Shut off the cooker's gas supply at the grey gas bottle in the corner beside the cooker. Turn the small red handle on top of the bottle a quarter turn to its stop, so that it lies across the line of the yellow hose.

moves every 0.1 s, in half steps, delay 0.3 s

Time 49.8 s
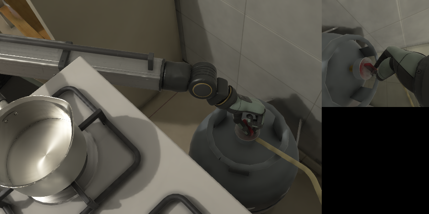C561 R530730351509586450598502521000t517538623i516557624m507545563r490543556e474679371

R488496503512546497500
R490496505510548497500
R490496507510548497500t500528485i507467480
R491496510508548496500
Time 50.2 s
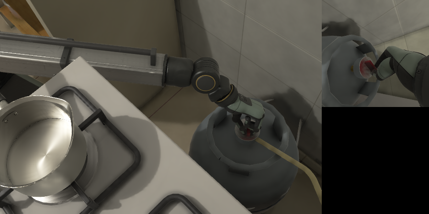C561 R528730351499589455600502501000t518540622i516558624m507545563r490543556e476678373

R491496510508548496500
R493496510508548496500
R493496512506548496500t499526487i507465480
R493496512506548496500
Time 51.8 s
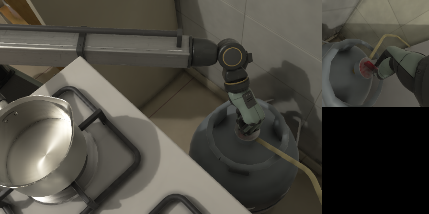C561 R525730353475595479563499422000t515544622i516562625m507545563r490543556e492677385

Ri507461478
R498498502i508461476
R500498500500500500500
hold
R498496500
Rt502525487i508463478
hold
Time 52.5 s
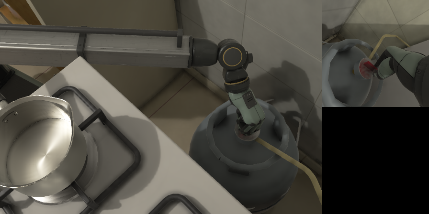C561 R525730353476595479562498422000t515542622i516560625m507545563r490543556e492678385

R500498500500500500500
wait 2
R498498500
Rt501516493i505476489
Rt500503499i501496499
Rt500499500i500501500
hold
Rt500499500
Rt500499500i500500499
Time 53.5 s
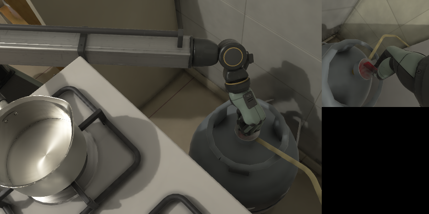C561 R525730353476595478562498422000t515540622i516560625m507545563r490543556e492678385

R500496500t500497500i500502500
R502494500504498502500t500492501i500505500m500499503r500499503
R502486502m500498503r500499504
R500474502504498502500t500491501i499507500m500500504r500499505
R496460502i499504501m500500506r500499505
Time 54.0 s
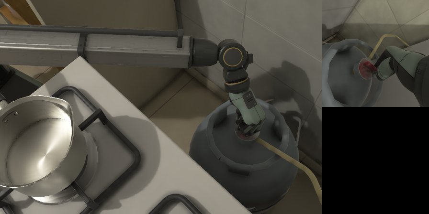C561 R525730353476595478562498422001t515538623i516562625m507545563r490543556e492678385

R488444503t500492501i499506501m500500506r500499505
R478430505t500493500i500504500m500500502r500499504
R467418508i500502500m500500502r500499503
R457414512i500499500m500500502
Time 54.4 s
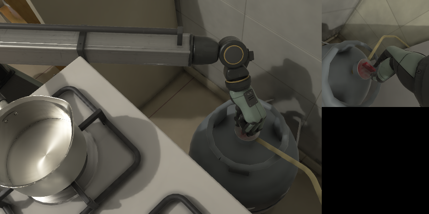C561 R525727353475595480563500422014t515528624i515570625m507544568r490541561e493674384

R449414515t500499500i500499500
R445420515m500500502
R449434513
R461452510
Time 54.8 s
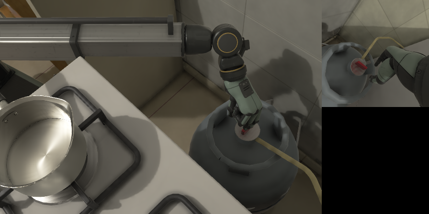C561 R521717354475595480563500422022t515522624i515573625m507544571r490540565e488664385

hold
R490486501
hold
hold
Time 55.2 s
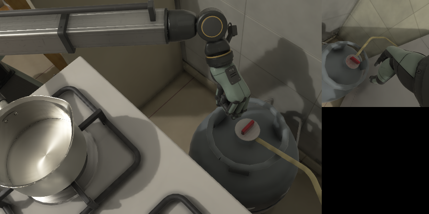C561 R513704357475595480563500422022t515521624i515572625m507544574r490540566e480654387

hold
hold
hold
hold
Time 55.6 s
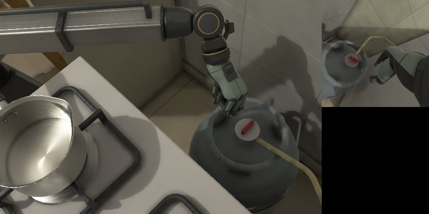C561 R511702357475595480563500422022t515521624i515572625m507544574r490540566e479653388

hold
hold
hold
hold
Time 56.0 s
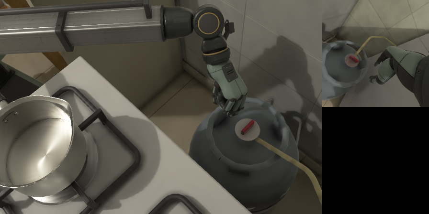C561 R511702357475595480563500422022t515521624i515572625m507544574r490540566e479653388

hold
hold
hold
hold
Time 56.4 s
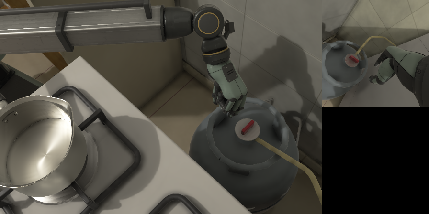C561 R511702357475595480563500422022t515521624i515572625m507544574r490540566e479653388

done
